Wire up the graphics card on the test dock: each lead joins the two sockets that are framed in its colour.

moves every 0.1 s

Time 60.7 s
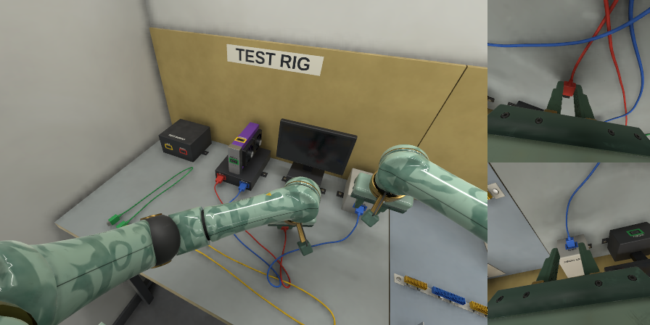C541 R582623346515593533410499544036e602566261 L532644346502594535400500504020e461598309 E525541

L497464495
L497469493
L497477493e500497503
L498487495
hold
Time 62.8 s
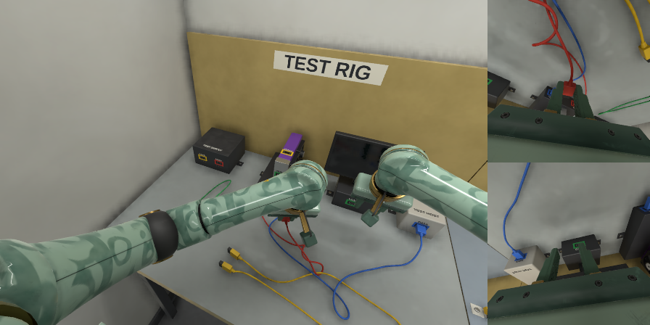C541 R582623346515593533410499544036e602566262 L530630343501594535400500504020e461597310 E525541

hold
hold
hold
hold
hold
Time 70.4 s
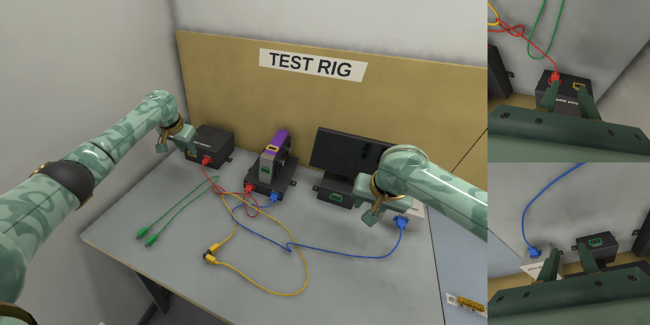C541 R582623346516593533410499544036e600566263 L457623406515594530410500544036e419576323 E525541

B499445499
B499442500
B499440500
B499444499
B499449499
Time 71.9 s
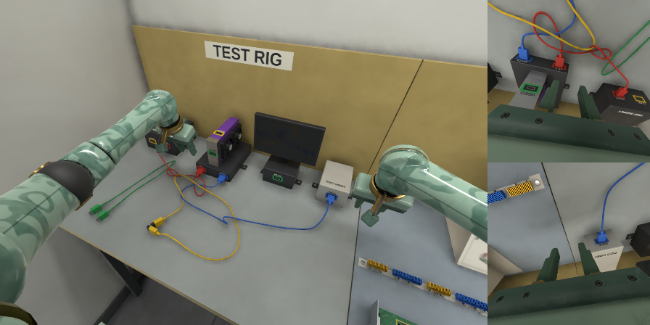C541 R582623346515593533410499544036e602566261 L457623406515594530410500544036e421576322 E525541

hold
hold
L494500495501507503500
L486500490501515506500
L480501486501522509500
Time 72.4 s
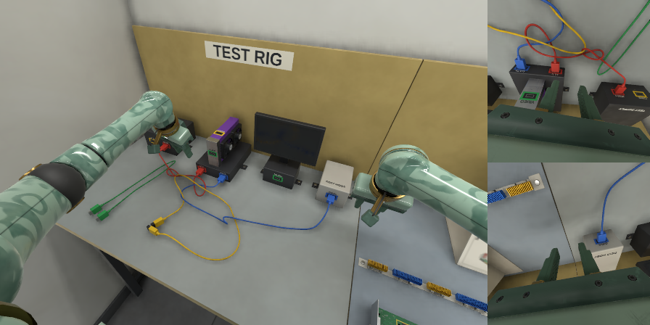C541 R582623346515593533410499544036e602566261 L453624403513595530418494557036e418576320 E525541

L478501484501527511500
L478501484501531513500
L479501484500533513500
L479501485499534513500
L480501486498534513500
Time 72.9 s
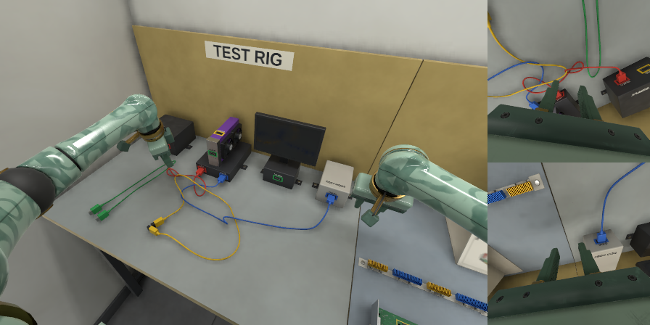C541 R582623346515593533410499544036e602566261 L441624395506597524469479593036e408575316 E525541

L481501486497534513500
L481502486497534513464
L482502486496534512500
L481501486494534511500
L482501486493534510500
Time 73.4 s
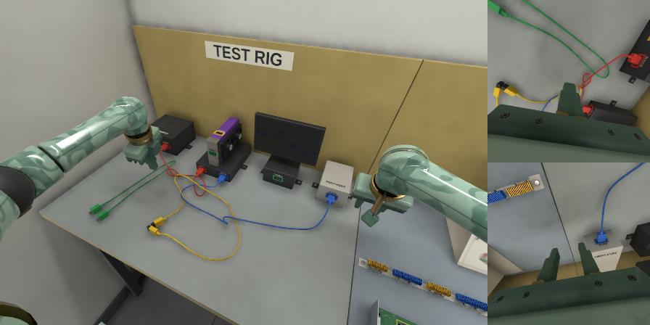C541 R582623346515593533410499544036e603566261 L430626388497599516536487592000e402572313 E525541

L481501486493534510500
L482502486492534509500
L481502485490534508500
L481502485489535507500
L481502485488535506500
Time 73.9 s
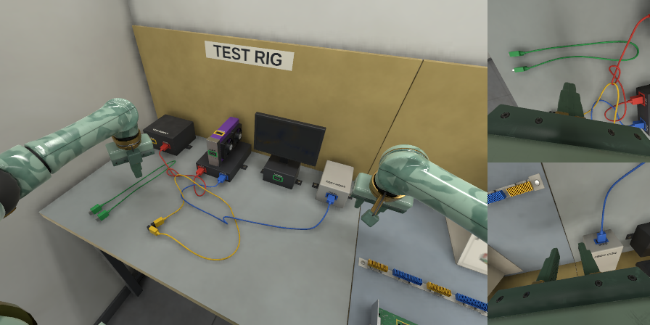C541 R582623346515593533410499544036e602566261 L420627380487599503586509550000e398570311 E525541

L480502484487534505500
L480502483487533503500
L479503483486533501500
L477503482485533500500
L476504481484532498500
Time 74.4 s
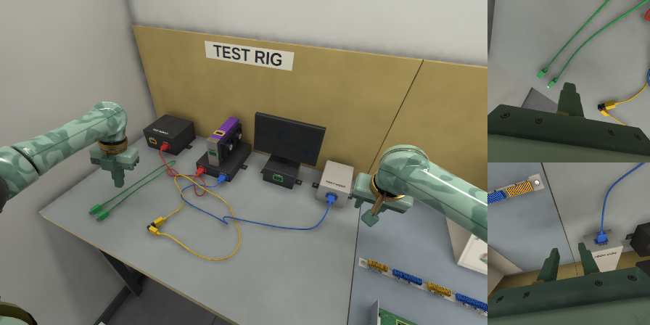C541 R582623346515593533410499544036e603566261 L408629371481597487597517486000e396568309 E525541

L475505480484532496500
L475506480485529495500
L476507481487523495500
L478509482491516496500
L481511485495509498500
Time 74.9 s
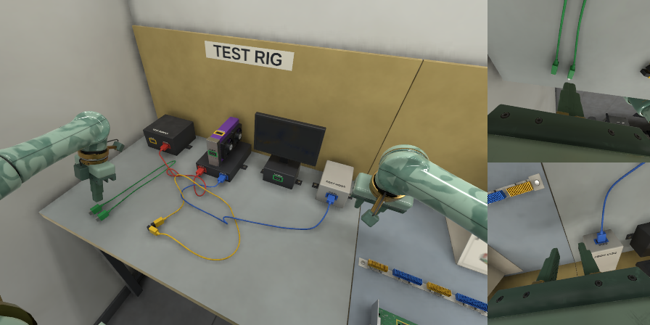C541 R582623346515593533410499544036e602566261 L395633361480594473583502444000e392568306 E525541

L486513489498504499500
L490514493
L495508497
hold
hold
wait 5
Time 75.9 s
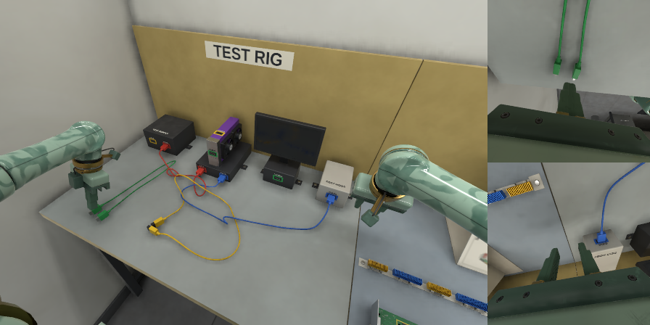C541 R582623346515593533410499544036e602566261 L392638358480594473582500442000e390568304 E525541

L502509503499500500500
L504518506
L504518504
L502513500
L504506496
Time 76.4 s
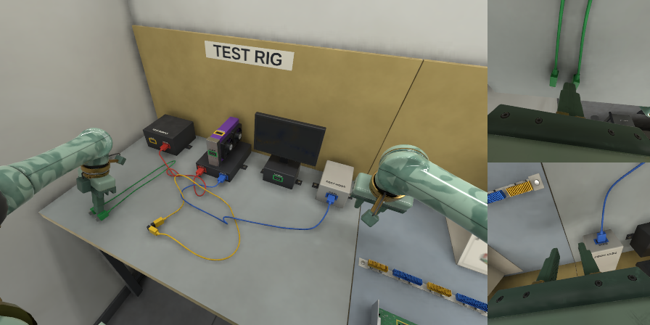C541 R582623346515593533410499544036e602566261 L393645360480594472582500442000e395573306 E525541

L508501493
L512503490
L512505490499500499540
L508506493499500499540
L502504498500500500540
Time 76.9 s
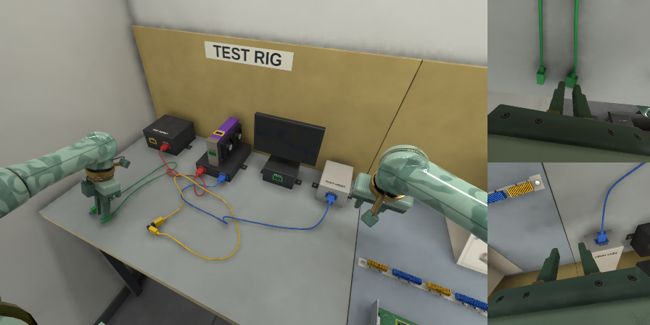C541 R582623346515593533410499544036e602566261 L397645357480594471582499442031e393573304 E525541

L500500499500500500511
L500499499
L501503501
L502508503
L503509503
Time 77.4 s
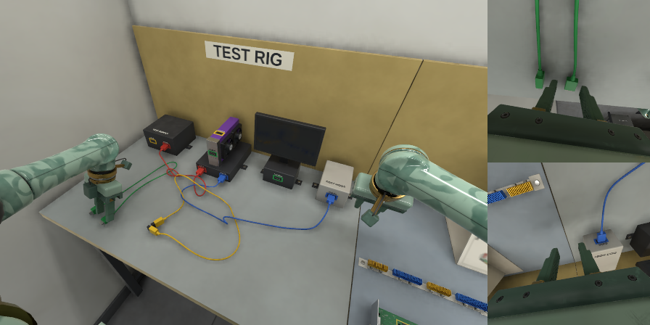C541 R582623346515593533410499544036e603566261 L398647357480594471582499442042e394574305 E525541

L502507502
L501505501
hold
hold
L500500500501500500460
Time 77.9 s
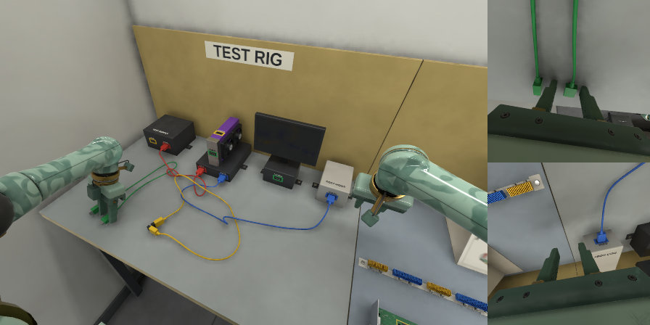C541 R582623346515593533410499544036e602566261 L399650358480594471582499442042e396576306 E525541

L500500500501500500460
L500500499500500500473
L499500499
hold
hold
L505489499
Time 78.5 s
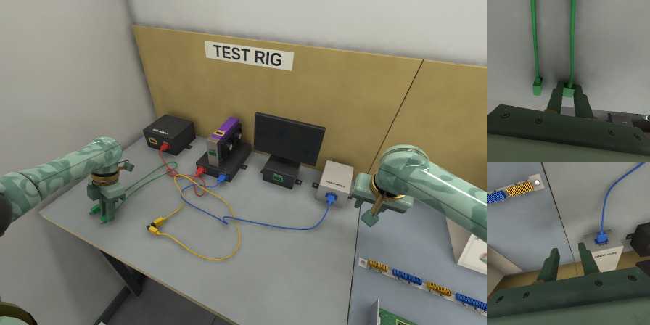C541 R582623346515593533410499544036e602566261 L399649358480594472582500442020e396576305 E525541

L513479499
L522479500502494501500
L530483500504487503500
L538486501506479505500
L544489501508473505500
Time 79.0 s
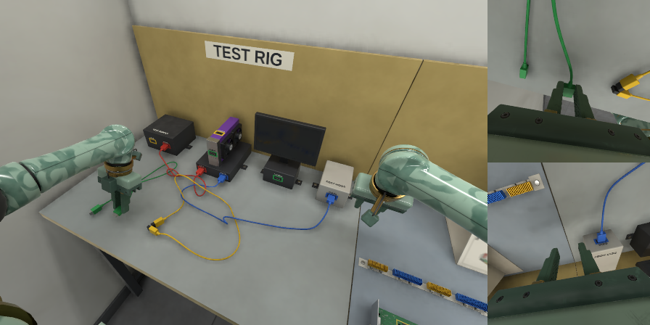C541 R582623346515593533410499544036e603566261 L415640358481595475593509464020e395572306 E525541

L547491501510468506500
L545494501511466506500
L543496501511466505500
L541497501511465504500
L539498501511465503500
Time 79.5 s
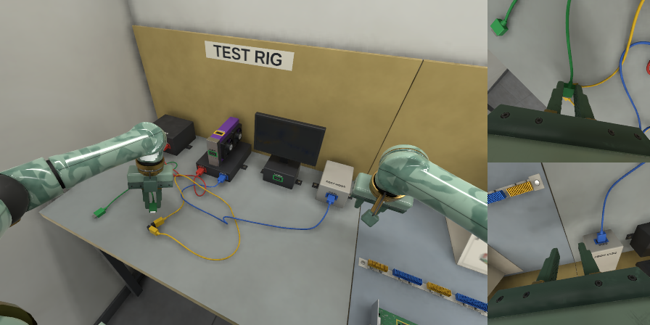C541 R582623346515593533410499544036e602566261 L438637358485598484594519528020e400574311 E525541

L539499501511465502500
L538499501511465501500
L536499501510465501500
L536499501510465500500
L536500502510465498500
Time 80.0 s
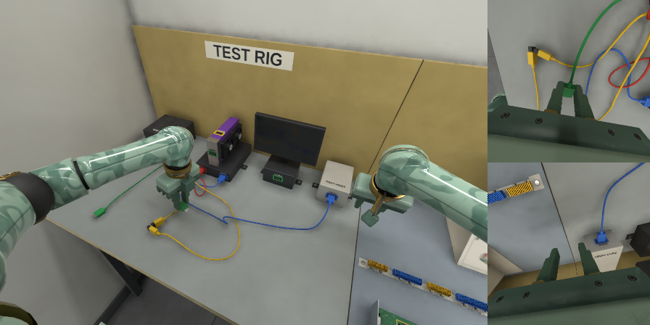C541 R582623346515593533410499544036e602566261 L457637359490599495560510579020e407577314 E525541

L537500502510465497500
L537500502510465496500e517511503
L537499502510465495500e518512502
L538500503509465493500
L539501503509465492500
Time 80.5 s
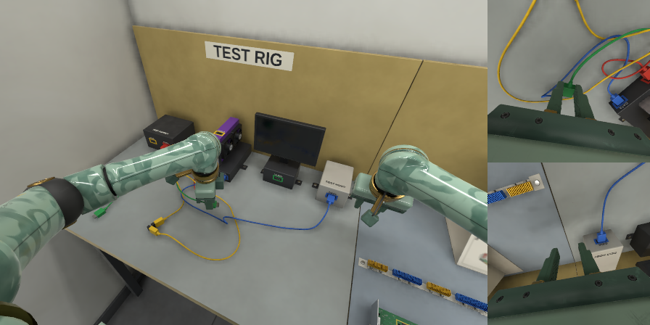C541 R582624346515593533410499544036e602566261 L480637361499599511491489599020e417582317 E525541

L540500504509465491500
L541500505508466489500
L543501506507467488500
L547502508506467486500
L550502510505467485500
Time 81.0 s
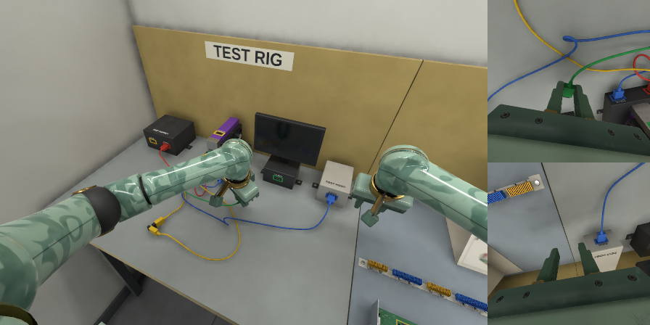C541 R582624346515593533410499544036e602566261 L504638364509596525431488571020e432588318 E525541

L549503513504471485500
L545504515504476487500
L538505517503483490500
L530505518502490494500
L520505517
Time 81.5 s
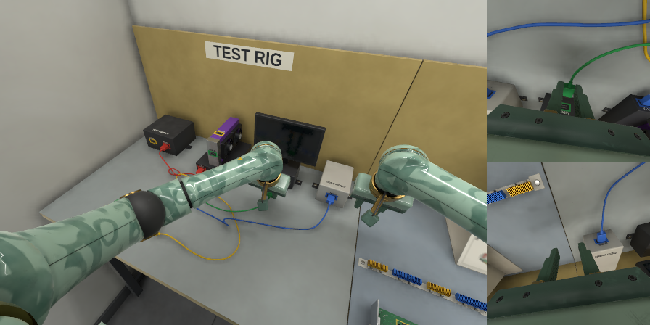C541 R582624346515593533410499544036e602566261 L524640372516593533410500544020e453591317 E525541

L512505514
L505503508
hold
hold
hold
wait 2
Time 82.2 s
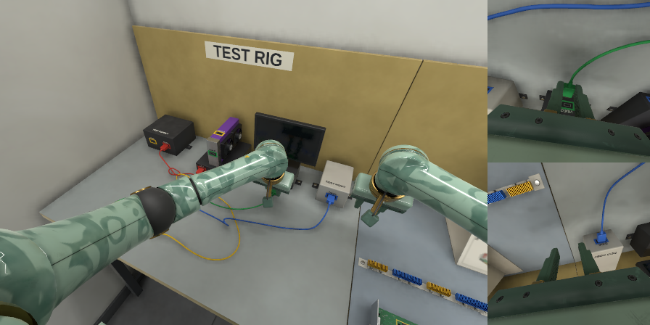C541 R582624346515593533410499544036e602566261 L528642376516593534410500544020e458589317 E525541

L500498510499499499500
L500497518
L502497517499499499500
L503499512
L503500508
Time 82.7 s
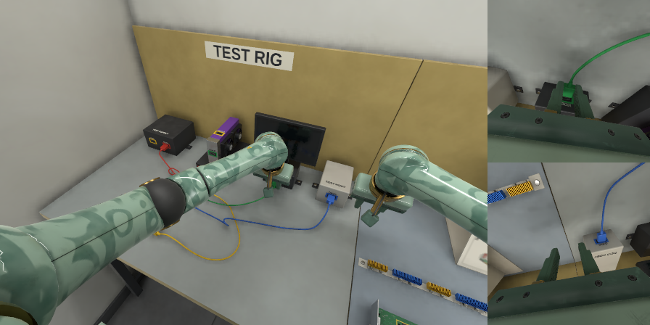C541 R582624346515593533410499544036e602566261 L529641383517593532410502543020e463585319 E525541

L502502506
L501501505
L501501503
L501501503501500500500
L501501503
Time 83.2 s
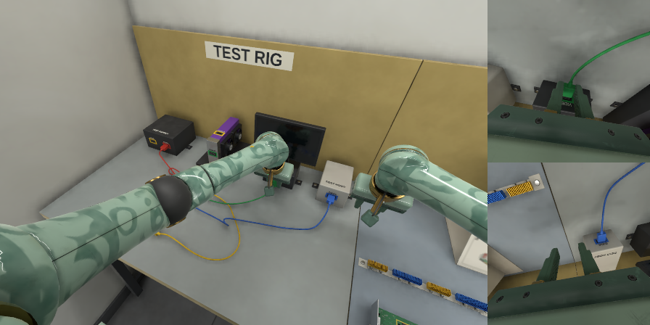C541 R582623346515593533410499544036e602566262 L530642386517593533410501543020e466584320 E525541

L501500503
L501501504
L502500505501500499500
L502500506
L503499508502500499500
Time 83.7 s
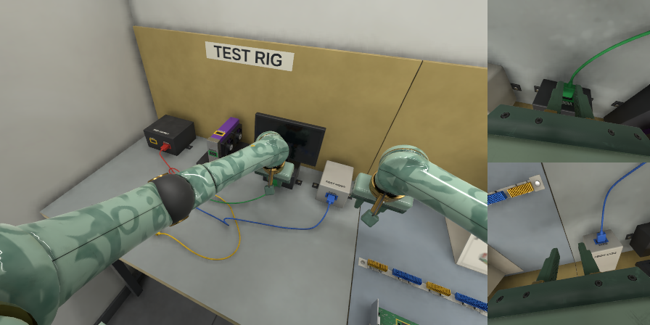C541 R582623346515593533410499544036e603566262 L530642387517593533410502543020e468583320 E525541

L504499509
L505499511503499499500
L505499512
L504499510503500498500
hold
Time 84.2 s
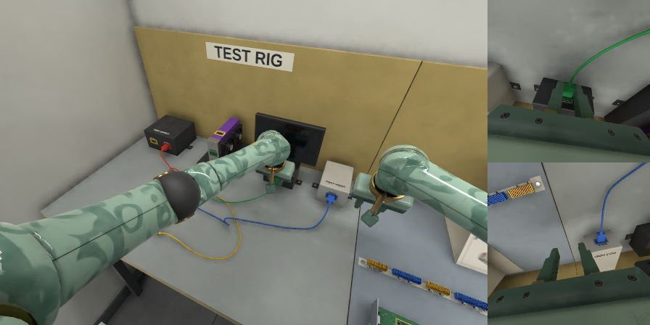C540 R582623347515593533410499544036e603566263 L531642388517593533410501543020e471581321 E525541

hold
hold
L501499504501499499500
L499498499499499500500
L499498498
